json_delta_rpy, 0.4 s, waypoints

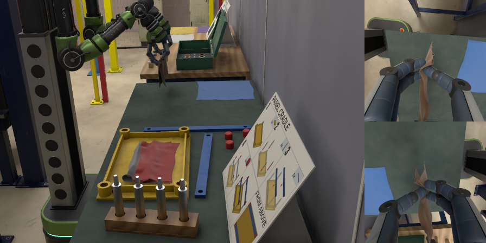R 421 -96 178, 0 0 -100, -100 -1 0, 0, tips 0 -6 142, 12 7 144, -12 7 144. L 420 99 174, 0 0 -100, 100 0 0, 0, tips 0 5 141, 12 -8 145, -12 -7 145. Base. Camera 639 -1873 668, -6 91 -40, 100 5 -4

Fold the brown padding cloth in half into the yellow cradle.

{"right": {"position": {"x": 0.0, "y": 0.0, "z": 10.0}, "rotation": {"roll": 0.2, "pitch": 0.3, "yaw": 0.1}, "thumb": {"thumb_x": 0.0, "thumb_y": 15.8, "thumb_z": -8.9}, "index": {"index_x": 0.0, "index_y": -12.5, "index_z": -6.0}, "middle": {"middle_x": 0.0, "middle_y": -13.5, "middle_z": -6.1}}, "left": {"position": {"x": 0.0, "y": 0.0, "z": 10.0}, "rotation": {"roll": 0.1, "pitch": 0.8, "yaw": 0.6}, "thumb": {"thumb_x": 0.0, "thumb_y": -15.4, "thumb_z": -8.8}, "index": {"index_x": 0.0, "index_y": 14.1, "index_z": -6.9}, "middle": {"middle_x": 0.0, "middle_y": 14.4, "middle_z": -6.9}}, "base": {"forward": 0.0, "left": 0.4, "turn_left": 0.0}}
